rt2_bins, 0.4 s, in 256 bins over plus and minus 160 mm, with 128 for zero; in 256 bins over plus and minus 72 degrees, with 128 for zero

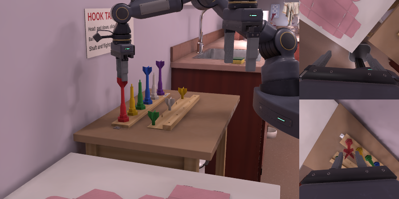R 655 -214 1019, 0 0 -100, 25 -97 0, 38. L 431 271 1139, 0 0 -100, 0 -100 0, 110. Camera 781 1034 1266, -17 -95 -26, -98 18 0

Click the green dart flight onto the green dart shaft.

0 91 145 142 128 128 128 167 128 128 128 128 128 128 0
